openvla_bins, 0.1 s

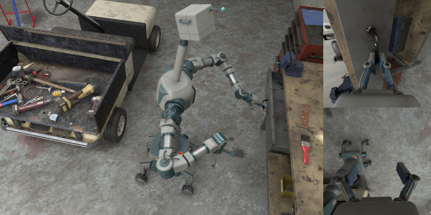R 308 317 1571, 0 65 76, -25 74 -63, 96. L 800 -14 2057, 90 41 17, -38 52 76, 11. Base. Camera 1644, 0 -65 -76

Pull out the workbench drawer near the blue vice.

128 128 128 128 128 128 255 109 125 131 131 119 137 0 128 128 128
